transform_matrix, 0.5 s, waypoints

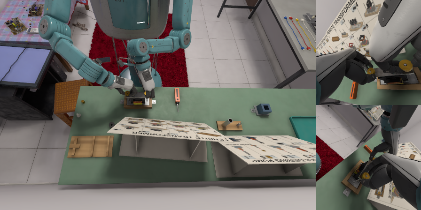R 496 -17 902, 0 0 -100, -1 100 0, 18, tips 15 31 124, 23 64 125, 6 64 124. L 496 80 902, 0 0 -100, -89 -46 0, 18, tips 15 -30 124, 24 -63 125, 6 -63 124. Base. Camera 868 87 1558, -42 6 -90, 3 100 6
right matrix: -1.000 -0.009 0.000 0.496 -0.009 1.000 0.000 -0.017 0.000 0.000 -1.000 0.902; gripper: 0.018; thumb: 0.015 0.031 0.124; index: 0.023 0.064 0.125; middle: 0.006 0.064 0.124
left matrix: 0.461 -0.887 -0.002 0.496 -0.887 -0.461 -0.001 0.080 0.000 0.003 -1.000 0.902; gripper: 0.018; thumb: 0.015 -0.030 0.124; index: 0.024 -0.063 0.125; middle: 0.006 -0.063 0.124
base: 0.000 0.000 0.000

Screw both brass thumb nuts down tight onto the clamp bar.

right matrix: -0.708 0.706 -0.001 0.496 0.706 0.708 -0.001 -0.016 0.000 -0.002 -1.000 0.901; gripper: 0.001; thumb: 0.017 0.054 0.116; index: 0.022 0.053 0.121; middle: 0.006 0.054 0.120
left matrix: -0.314 -0.949 0.002 0.497 -0.949 0.314 -0.001 0.081 0.000 -0.002 -1.000 0.902; gripper: 0.001; thumb: 0.018 -0.053 0.116; index: 0.022 -0.053 0.121; middle: 0.006 -0.055 0.120
